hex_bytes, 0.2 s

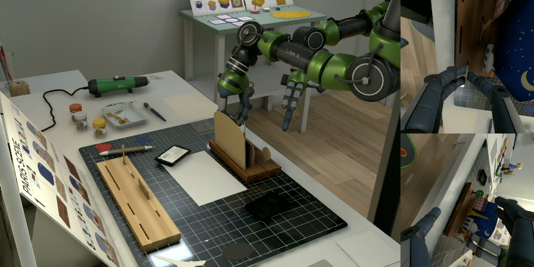R 247 532 1097, -33 54 -77, -8 -83 -55, 99, tips 0 -59 146, 12 57 146, -12 57 147. L 99 547 1098, 8 100 4, -89 9 -44, 0, tips 0 7 145, 12 -8 146, -12 -8 146. Base. Camera 634, 0 47 88, 100 0 0

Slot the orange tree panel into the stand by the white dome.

80080080080080080035B8008008008008008008008008007FE7ED8338007E7840FFF80081281380080E7FE8008127FA800800800
